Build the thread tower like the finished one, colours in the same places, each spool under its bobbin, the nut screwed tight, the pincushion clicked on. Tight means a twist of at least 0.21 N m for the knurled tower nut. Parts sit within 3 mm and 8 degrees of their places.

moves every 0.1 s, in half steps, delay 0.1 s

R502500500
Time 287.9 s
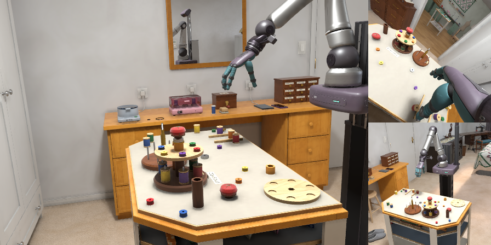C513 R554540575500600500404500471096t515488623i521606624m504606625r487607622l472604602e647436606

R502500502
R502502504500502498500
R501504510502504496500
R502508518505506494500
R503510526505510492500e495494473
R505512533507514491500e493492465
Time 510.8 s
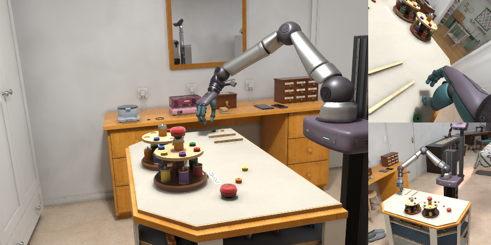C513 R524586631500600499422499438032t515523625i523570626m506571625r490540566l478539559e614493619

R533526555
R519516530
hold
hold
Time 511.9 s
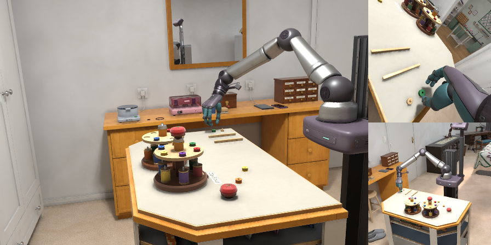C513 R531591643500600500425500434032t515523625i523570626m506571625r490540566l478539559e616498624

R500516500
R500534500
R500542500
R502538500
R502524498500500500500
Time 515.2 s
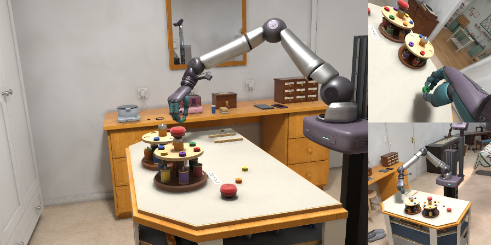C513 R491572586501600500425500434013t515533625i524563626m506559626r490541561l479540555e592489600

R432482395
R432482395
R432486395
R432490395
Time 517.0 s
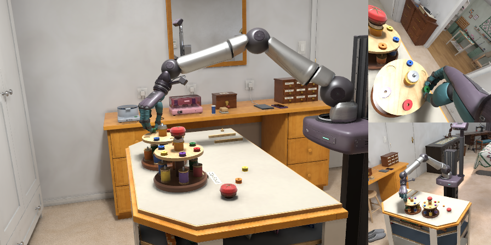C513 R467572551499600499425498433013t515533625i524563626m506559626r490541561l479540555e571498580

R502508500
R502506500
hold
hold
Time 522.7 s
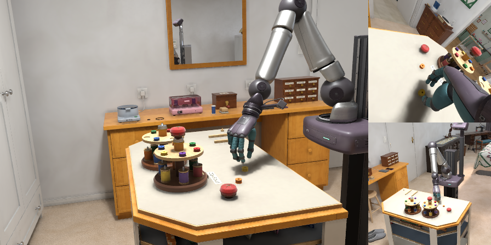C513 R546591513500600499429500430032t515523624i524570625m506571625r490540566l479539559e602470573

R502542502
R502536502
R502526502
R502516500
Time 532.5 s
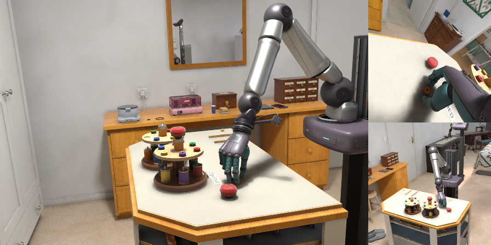C513 R537599489500600499440500420032t515523624i524570625m506570625r490540566l479539559e585479557

Rt500511500i500489500m500489500
Rt501503500i500498500m500498500
Rt500502501i500497500m500496500
Rt500503500i500495500m500495500
Rt500504500i500495500m500495500
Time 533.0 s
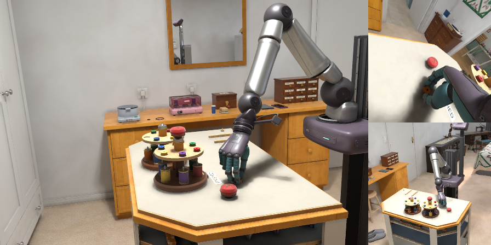C513 R537599489500600499440500420023t515528624i524566625m506566625r490540566l479539559e584479557

Rt500505500i500495500m500496500
Rt500503499i500499499m500499499
Rt501506498i499497498m500497498r500501498l500501498
R500486502i499497499r500500497l501500497
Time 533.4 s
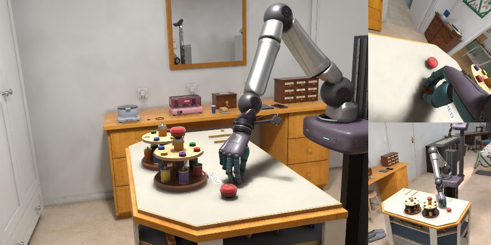C513 R537599489500600499440500420016t515531625i524561626m506561626r490540566l479539559e585479557

R498460502t501506498i499496499m500497499l501500497
R494426506t500506499r500500497l501500498
R486396512i500496499l500501498
R472384521500502500500r499501498
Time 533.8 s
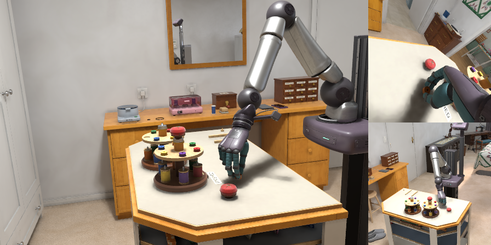C513 R536594489500600499440500420014t515531624i523561625m506560625r491540562l479539556e588476558

R457382529
R441392541500504500500r500501498l500501499
R427404551
R413422558500504500500e502500516
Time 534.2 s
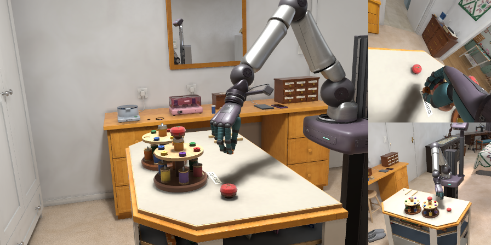C513 R530574493500600499439499420014t515531624i524561625m506560625r490541560l479541555e599470561

R405436564500504500500
R399452568500506500500
R395464572
R393474572500506500500
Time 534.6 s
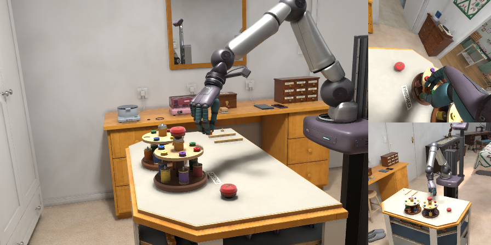C513 R514562503500600499437500422014t515531624i524561625m506560625r490541559l479541554e598471564

R391482572500506500500
R391490572500506500500
R391496574500506500500
R391500574
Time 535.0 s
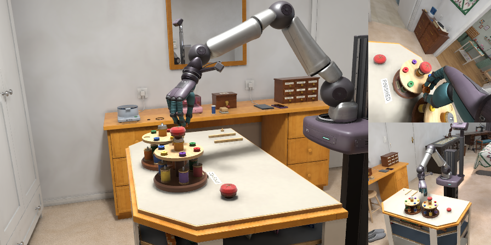C513 R495559515500600500435500424014t515531624i524561625m506560625r490541559l479541554e588477568

R391506574500506502500
R393518572
R397534568500506500500
R413550558
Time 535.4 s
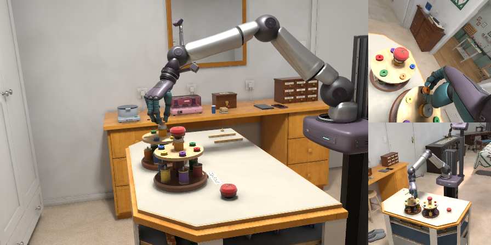C513 R476560528500600499433500426014t515531624i524561625m506560625r490541559l479541554e576489570

R439562541
R468554523502502502500
R488532510
R498512504
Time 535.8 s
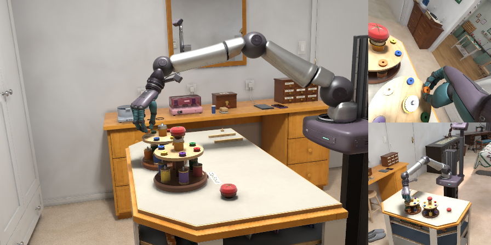C513 R463569536501600499431500427014t515531624i524561625m506560625r490541559l479541554e566502571

hold
hold
Rt502507498
hold
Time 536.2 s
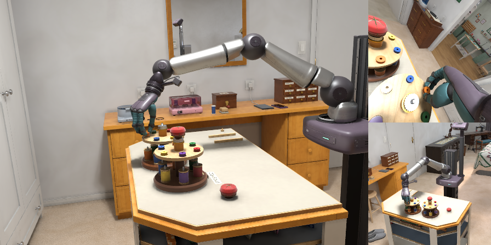C513 R463571536500600500431500427014t515531624i524561625m506560625r490541559l479541554e565503571

hold
R502498498
R504498498
hold
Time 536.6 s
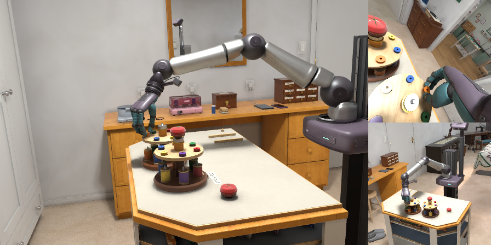C513 R463571536500600500431500428014t516532624i524561625m506560625r490541559l479541554e565503571

hold
hold
R500502502498500500500
R500506504498500498500
R500510504
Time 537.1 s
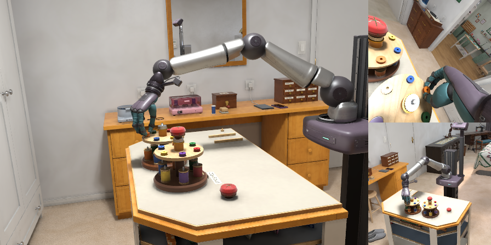C513 R463571536500600500431500428014t516532624i524561625m506560625r490541559l479541554e565503571

R500510502t500506498
R502508502
hold
hold
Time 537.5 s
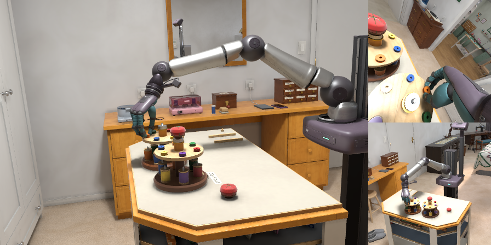C513 R462573537501600499431500427014t515531624i524561625m506560625r490541559l479541554e564504571

R502498500
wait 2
Rt500503500i499498500m500499500
Rt500500501i500499500m500499500
Rt500498500i500502500m500502500
Rt500496500i500504500m500504500
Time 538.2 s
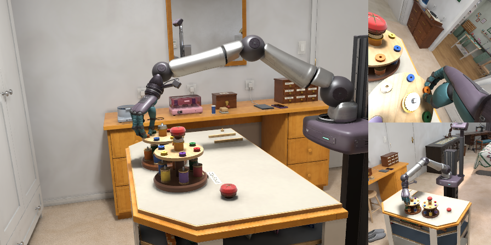C513 R463573537501600499431500428015t515530625i524561626m506560625r490541559l479541554e564504571

Rt500495499i500507500m500508500r500500502l500499501
Rr500500503l500498503
Rt500498500r499500503l500499504
Rm500501500r499500503l500499504
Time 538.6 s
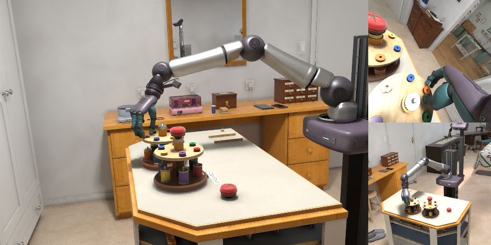C513 R463573537501600499431500428027t515526624i524568626m506567625r490541561l478540555e564504571

R504484498t500489501i500511500m500511500r500500502l500500502
R506460496t500483500i500517500m500517500r500500502l501500501
R516432484l501500501
R535414467r500499501
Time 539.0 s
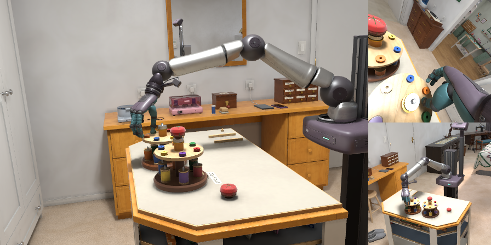C513 R463571536501600499431500428047t515516625i524578626m506578626r490541564l478539559e565503571

R553412443r500499501
R569424425
R580442413500498500500
R586460408
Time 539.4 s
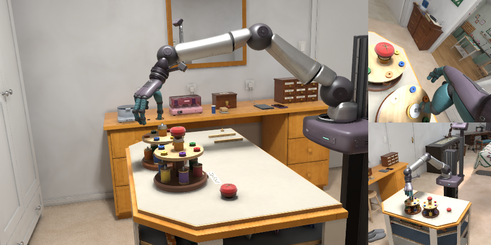C513 R470557528501600499431500428062t515508624i524585626m506585625r490540565l479539559e572493568

R588472406
R590482404500498500500
R590488402
R590494402500498500500
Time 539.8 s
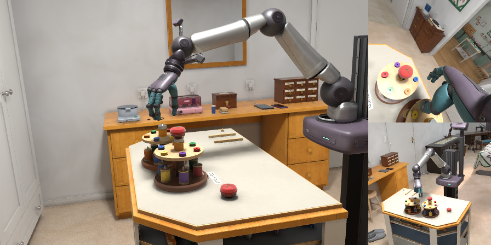C513 R484551512501600499432500427062t515508624i524585626m506585625r490540566l479539560e582481563

R590498404500498500500
R590504404
R590512406500498500500
R588522406
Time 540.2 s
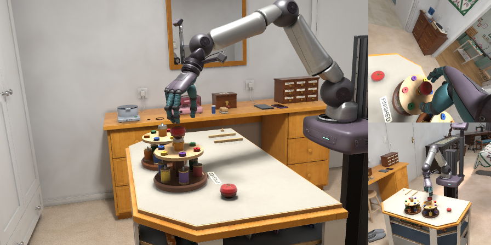C513 R500551495501600500433500426062t515508624i524585626m506585625r490540566l479539560e591474557

R586534408500498502500
R584546411
R577562419500498502500
R569578427500498500500
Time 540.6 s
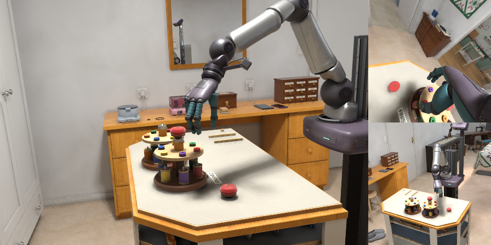C513 R514557479500600500433500426062t515508624i524585626m506585625r490540566l479539560e596471549

R555596441
R543610455500498500500
R531610471
R520600484
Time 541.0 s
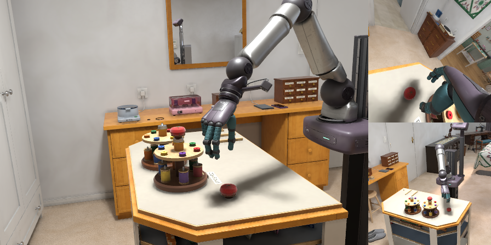C513 R524572467500600500434500425062t515508624i524585626m506585625r490540566l479539560e595473541

R512572494
R506540500
hold
hold
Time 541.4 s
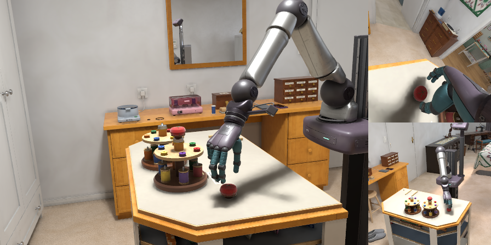C513 R527586465500600500434500425062t515508624i524585626m506585625r490540566l479539560e590477536

hold
hold
hold
R500498504
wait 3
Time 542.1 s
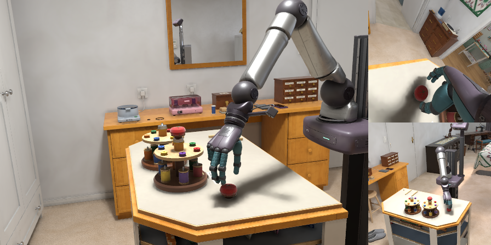C513 R527587465500600500434500425062t515508624i524585626m506585625r490540566l479539560e589478536

R502516502
R502532502
R502542502
R502536502
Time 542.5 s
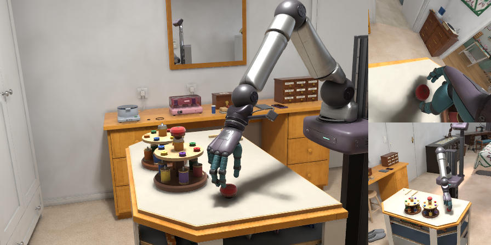C513 R527590465500600500434500425062t515508624i524585626m506585625r490540566l479539560e588479535

R502526504
R500514504
hold
R500502502
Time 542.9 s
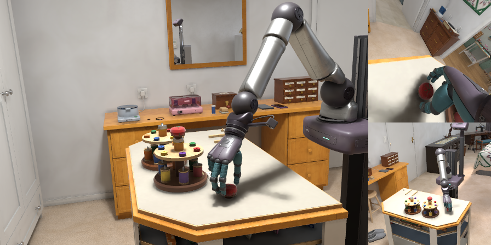C513 R527595465500600500434500425062t515508624i524585626m506585625r490540566l479539560e586481534

hold
Rt500513500i500489500m500488500
hold
Rt500512500i499488500m500488500
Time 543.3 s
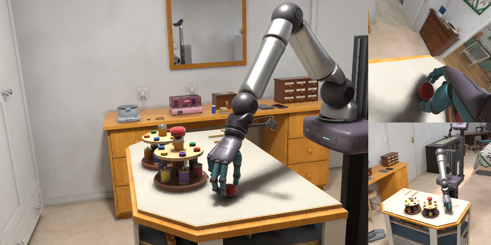C513 R527595465500600500434500425050t515514624i524580626m506579626r490540566l479539560e585481534

Rt501502500i499498500m500498500
Rt501505499i499498499m500497499r500500499l500500498
R502498502t501506499i500499499r500500497
R502484502t500508499i500496499m500496499l500500497
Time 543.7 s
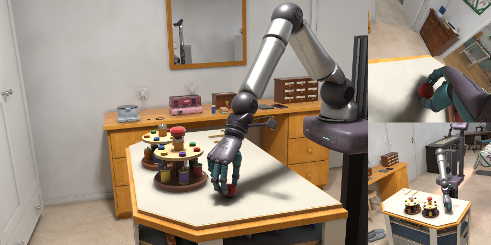C513 R526595465500600500434500425040t515519624i523574625m506574625r490540565l479539559e585481534

R500460504r500500497
R498428508m500496499r500501497l501501498
R496400512m500495499l501501498
R492382518l500501498
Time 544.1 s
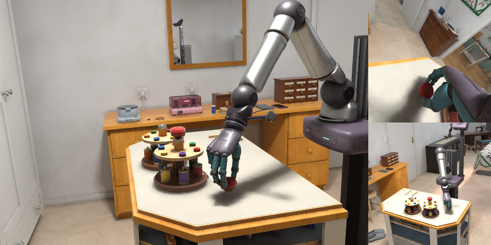C513 R526588466500600500434500425039t515520624i524574625m506574625r490541561l479540556e588479536

R486376524
R479378536
R471384545
R463394559500502500500
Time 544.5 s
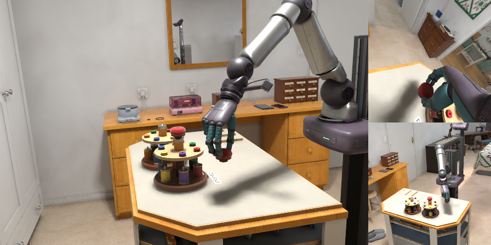C513 R523567470500600500434500425038t515520624i524574625m506573625r490541560l478541554e596472543

R455406573
R446420585
R440436593498502498500
R436452599
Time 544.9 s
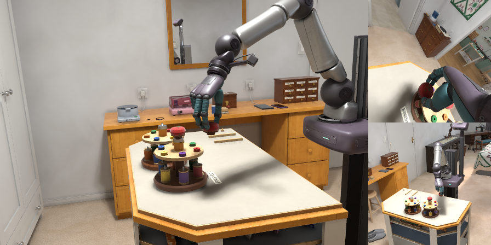C513 R515552482500600500434500425038t515520624i524574625m506573625r490541560l478540554e600469551

R434468605500502500500
R432480607500502500500
R432488609500502500500
R430494607500502500500t499507499
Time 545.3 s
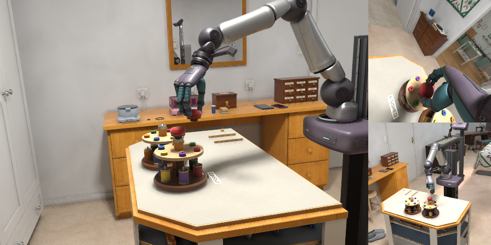C513 R503546499500600500433500426038t515520624i524574625m506573625r490541560l478541554e597471558

R430500609
R432504609500504500500
R432508609
R432512607
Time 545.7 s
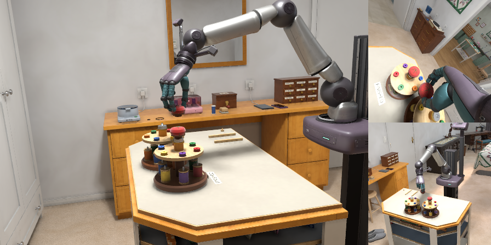C513 R491546518500600500432500427038t514520624i524573625m506573625r490541560l478541554e591475565

R432520605
R440530593500502502500
R455540573
R471538547
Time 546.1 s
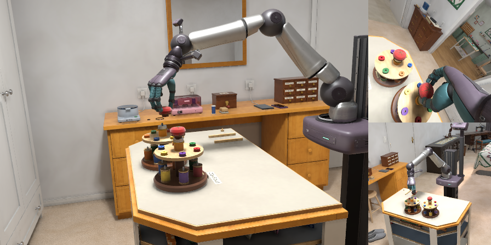C513 R480550535500600499431500428038t514520624i524573625m506573625r490541560l478540554e583482571

R488524524
hold
hold
hold
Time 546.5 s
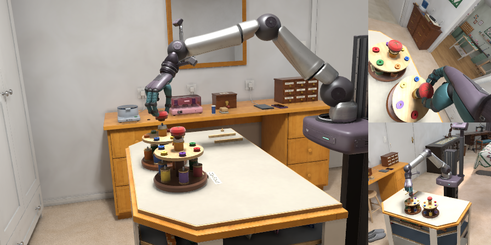C513 R477554539500600499431499428038t514520624i524573625m506573625r490541560l478540554e580486574

hold
hold
hold
R502498498
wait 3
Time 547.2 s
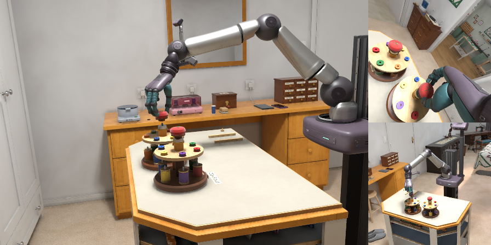C513 R477554539500600500431499428038t514520624i524573625m506573625r490541560l478540554e580486574

R504504500
R504510498
R504512498
R502512500
R502510500
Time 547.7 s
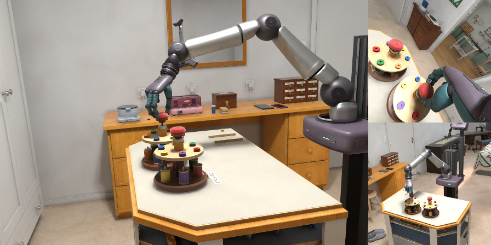C513 R477556539500600500431499428038t514520624i524573625m506573625r490541560l478541554e579486574

R502508502
R502506500t501507499i500498500
R502502500
hold
